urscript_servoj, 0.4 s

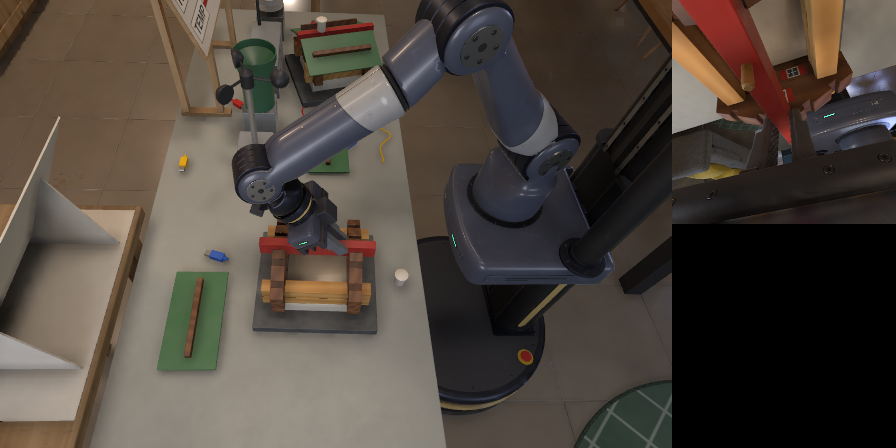R joints -18 47 72 11 95 17, 430 164 157, -59 2 -81, -4 -100 0, 15. Torso joints 463. Base. Camera 485 591 839, -6 -57 -82, -100 3 5
servoj([-0.3066, 0.8189, 1.2627, 0.1986, 1.6551, 0.3041])
rq_move(220)
set_torso([0.463])
set_base([0.000, 0.000, 0.0000])

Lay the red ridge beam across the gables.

servoj([-0.3063, 0.8213, 1.2612, 0.1982, 1.6550, 0.3040])
rq_move(186)
